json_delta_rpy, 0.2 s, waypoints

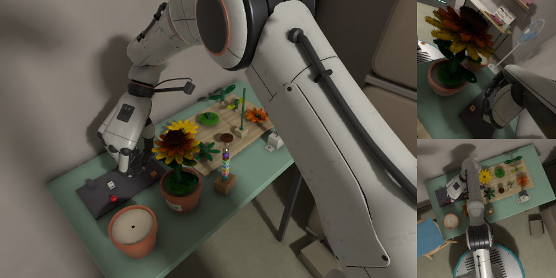R 655 -7 819, 0 0 -100, -36 93 -1, 0, tips 24 51 155, 26 78 157, 9 64 90, -14 61 80, -31 59 73. Base. Camera 156 181 1368, 57 -48 -67, -65 -76 -2

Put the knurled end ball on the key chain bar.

{"arm": {"position": {"x": -1.7, "y": -39.3, "z": 18.9}, "rotation": {"roll": 0.6, "pitch": 0.4, "yaw": -8.9}, "thumb": {"thumb_x": 0.8, "thumb_y": 5.2, "thumb_z": -2.5}, "index": {"index_x": 0.7, "index_y": -4.3, "index_z": -2.3}, "middle": {"middle_x": 0.0, "middle_y": -0.2, "middle_z": 0.1}, "ring": {"ring_x": -0.1, "ring_y": 0.8, "ring_z": -1.1}, "little": {"little_x": 0.4, "little_y": 0.2, "little_z": -0.5}}, "base": {"forward": 0.0, "left": 0.1, "turn_left": 0.0}}
